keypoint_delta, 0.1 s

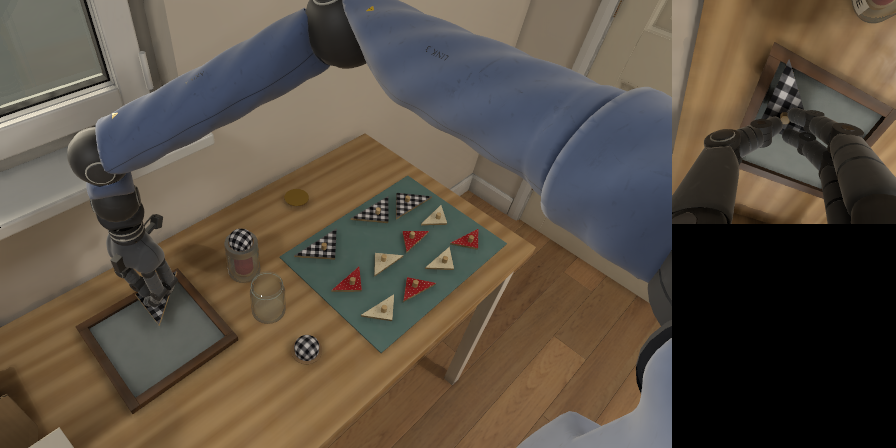R -338 864 605, 0 100 -1, 91 0 -41, 2, tips 0 -13 177, 15 14 179, -15 9 177. Camera 1691, 4 72 69, 100 -6 0

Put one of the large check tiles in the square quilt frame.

R497504501503499498495499501t500503499i500495498m500500500
